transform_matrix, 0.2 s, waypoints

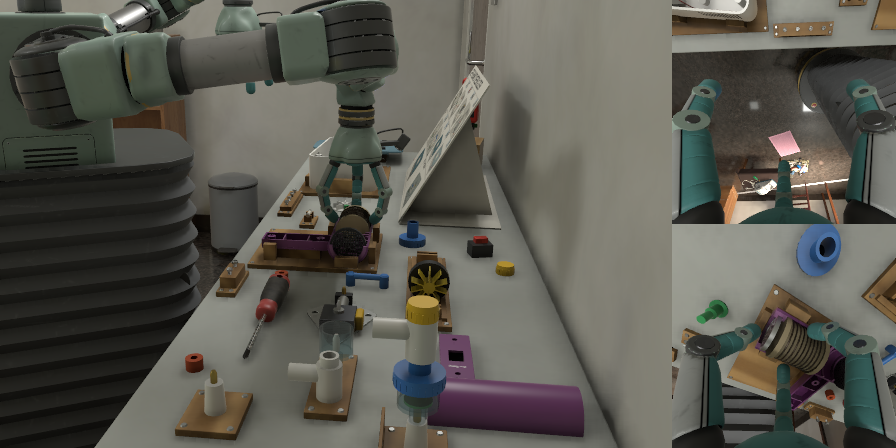R 487 -112 59, 0 0 -100, -46 -89 0, 61, tips 0 -38 147, 34 19 147, -33 19 146. L 382 244 244, 0 0 -100, 0 -100 0, 142, tips 0 82 147, 71 -41 147, -71 -41 147. Base. Camera 47 -1136 396, 35 88 -31, 93 -37 1
right matrix: 0.889 -0.458 -0.002 0.487 -0.458 -0.889 -0.002 -0.112 -0.001 0.003 -1.000 0.059; gripper: 0.061; thumb: 0.000 -0.038 0.147; index: 0.034 0.019 0.147; middle: -0.033 0.019 0.146
left matrix: 1.000 0.000 -0.002 0.382 0.000 -1.000 -0.001 0.244 -0.002 0.001 -1.000 0.244; gripper: 0.142; thumb: 0.000 0.082 0.147; index: 0.071 -0.041 0.147; middle: -0.071 -0.041 0.147
base: 0.000 0.000 0.000

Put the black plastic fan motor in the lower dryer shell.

right matrix: 0.887 -0.461 -0.001 0.487 -0.461 -0.887 0.002 -0.112 -0.002 -0.001 -1.000 0.082; gripper: 0.069; thumb: 0.000 -0.043 0.147; index: 0.037 0.021 0.147; middle: -0.037 0.022 0.146
left matrix: 1.000 0.000 -0.001 0.382 0.000 -1.000 -0.001 0.244 -0.001 0.001 -1.000 0.244
